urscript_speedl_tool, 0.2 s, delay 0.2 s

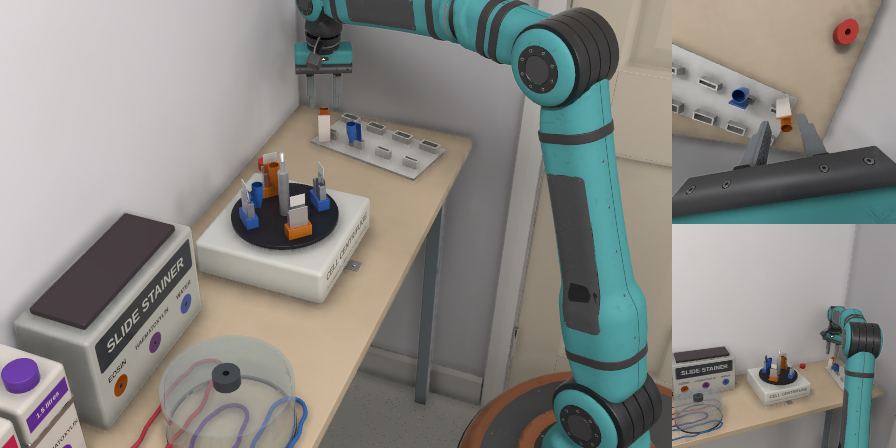R -29 843 1531, 0 100 3, -100 0 -4, 38. Camera 943, 0 60 80, 100 0 0

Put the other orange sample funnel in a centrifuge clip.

speedl(in_tool([-0.003, 0.001, 0.010, 0.00, 0.00, 0.03]), a=5)
rq_move(168)
